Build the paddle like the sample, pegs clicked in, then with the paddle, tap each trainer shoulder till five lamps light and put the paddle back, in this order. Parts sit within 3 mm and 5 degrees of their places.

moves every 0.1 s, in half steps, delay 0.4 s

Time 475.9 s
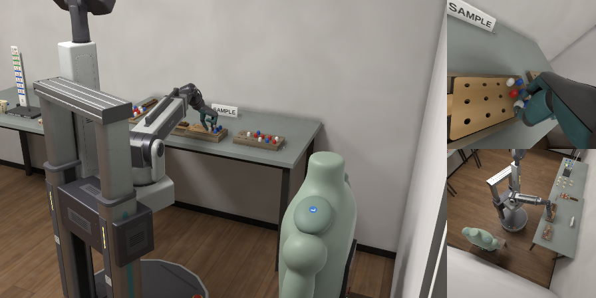C523 R487702791500600500593500537000t515538621i521561623m507533571r492529565l483531557e456655754

R501520497t508519492i502480494
R503520497t506523490i504476492
Rt505524489i505474491
Rt503525488
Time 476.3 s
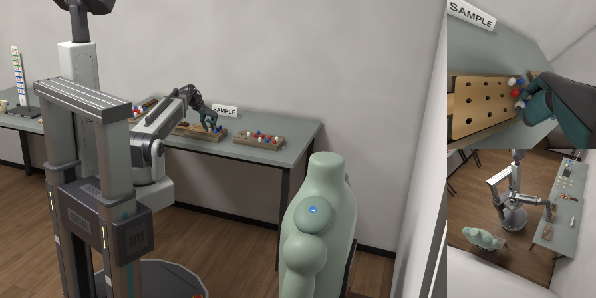C523 R487703792500600501593499538000t513538621i516562622m507533570r492529565l484531557e455656754

Ri504475491
hold
R502514499t502519492i502481494
R503510501t500506498i496493498r500500499l500500501
R506506498t501498501i495502500r500500501l500500501
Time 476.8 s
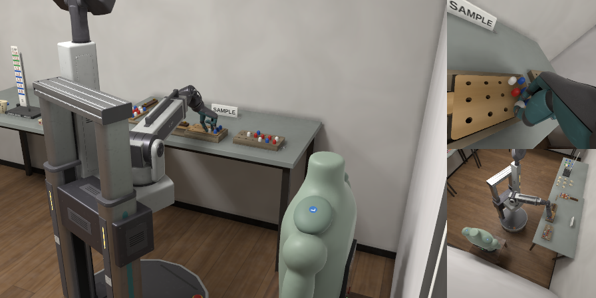C523 R487704792501600501593499538000t516538621i516562622m507533570r492529564l484531557e456657754

R507502495t503497501i498502500r499500500l501500500
R507494495r500500499l501500500
R505476496t501498500i499501500r500500499
R510458498t500497500i499503500
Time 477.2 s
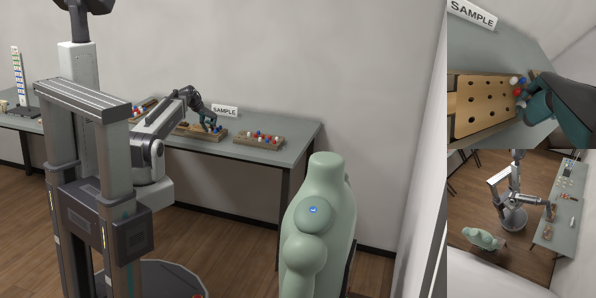C523 R486704792500600501593500538000t513539620i518561622m507533570r493529564l483531557e455657754

R541458494t500491500i499507500m500500504r500500503l500500503
R576470490i499505500m500501505r499501507l499500508
R601486487i500502500m500502511r499501505l499500506
R607496486m500501506r499500503l499502506
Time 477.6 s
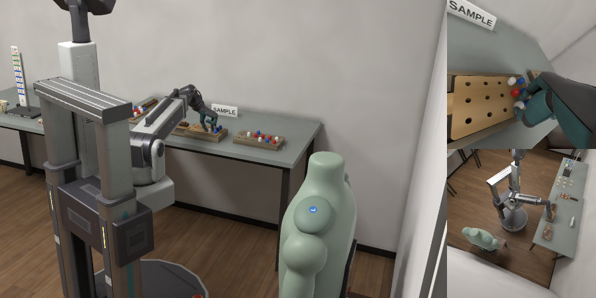C523 R487702791500600500593500538000t516535622i516564623m507533570r493529565l484531556e456656754

R609500485t499500500r500501503l500501506
R609500485i500499500m499501506r500501503l500501506
R609500485r500501503
R611500485r499501503
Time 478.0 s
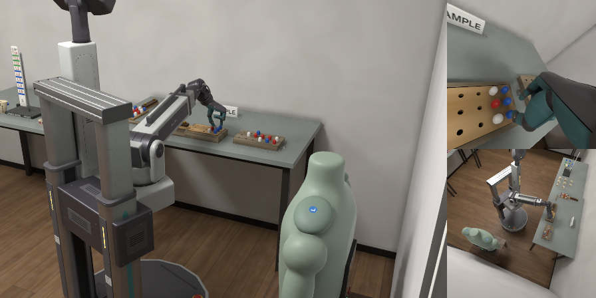C523 R500696790500600500593500538009t516527622i515569623m507533576r492530571l482531562e467650753

R607500486m500501503r500501503l500501502
R601504487m500502502l500501502
R576518490
R547534494
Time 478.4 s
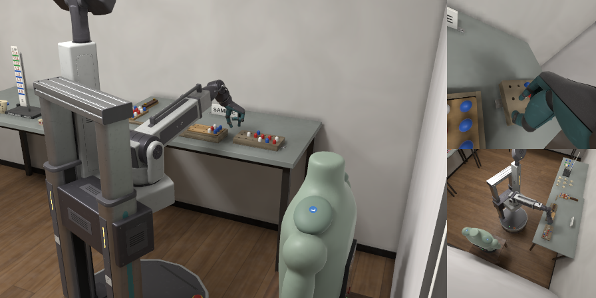C523 R522696787499600500593501538010t515527622i515569623m506535584r492531575l482532568e485650752

R523540497
R508540499
R502530499
R499520498
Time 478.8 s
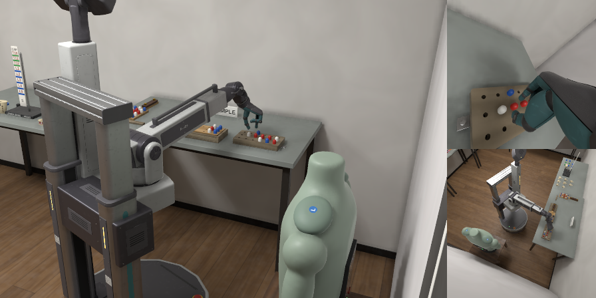C523 R542697784499600500593501538010t515527622i515568623m506536587r492532578l482532570e503651751

R500510500
hold
hold
hold
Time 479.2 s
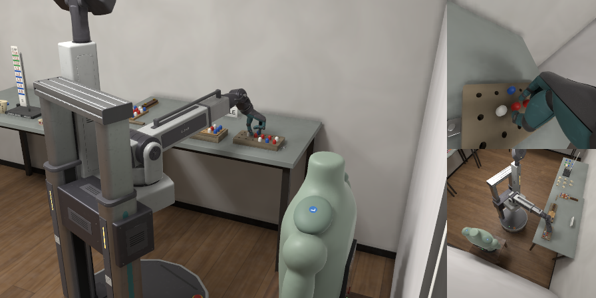C523 R545705784500600500593500538011t515527622i515568623m506537587r492532578l482533570e505657751

Rt500503500i500498500
R501498502t500506500i500494499
Rt500509500i501492499
Rt500501500i500499500
Rt501504498i501495499m500499498r500499497l501499499
Rt502510496i502489498m500498496r500499496l501499496
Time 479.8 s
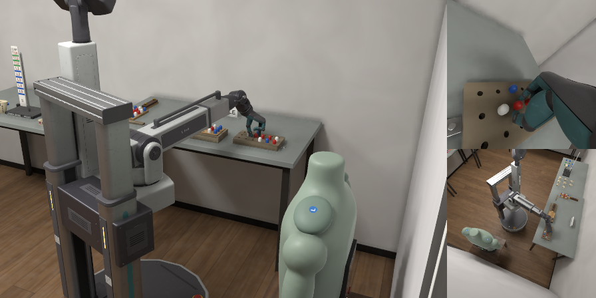C523 R544706784500600500593500538010t515528622i515568623m506537587r492532578l482533570e504658751

R502502499t502516495i503484496m500498496r500499496l502499496
Ri502485496m500498496r500499496l502499496
Rt502516494i502484495m500498496r500499496l502500496
R500498500t502517494i502485496m501499496r500499496l501499496
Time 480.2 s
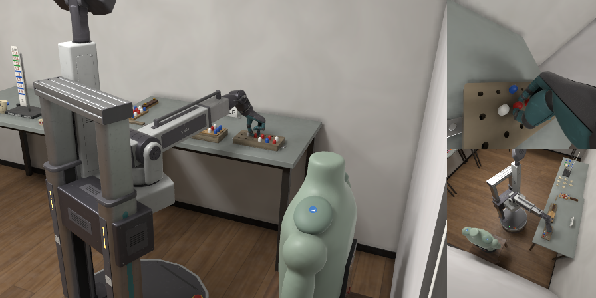C523 R544706784500600500593500538000t515534621i516562622m506536586r492531577l482532569e504658751

R500484500m501499496r500499496l501499496
R500468500m500499496r500499496l500499496
R493446503m500499496r500499496
R478436509t501512496i500491497m500499496r500499496
